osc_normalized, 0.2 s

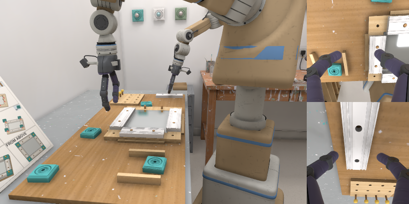R 465 -251 61, 26 13 -96, -43 90 1, 66, tips 0 -42 146, 0 41 147. L 357 351 170, 0 0 -100, 39 -92 0, 57, tips 0 37 146, 0 -36 146. Base. Camera -98 830 374, 51 -81 -30, -85 -52 -3

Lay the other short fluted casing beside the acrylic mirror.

[0.002, -0.003, -0.111, -0.001, -0.001, -0.005, -0.06, 0.000, 0.000, 0.000, 0.000, 0.000, 0.000, 0.000, 0.000, 0.000, 0.000, 0.000, 0.000, 0.09, 0.000, 0.000, 0.000, 0.000, 0.000, 0.000, 0.000, 0.000, 0.000]
